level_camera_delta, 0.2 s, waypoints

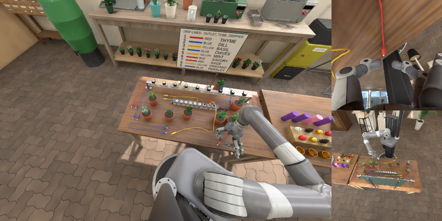R 408 800 191, -23 91 -35, 55 -17 -82, 24, tips 0 -25 158, 30 125 157, 0 23 160, -30 125 157. Base. Head 35 61. Camera 857, 0 87 49, 100 0 0

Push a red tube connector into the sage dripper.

R501518500501500499499t500500500i500499501m500500500r500500501 B500500500
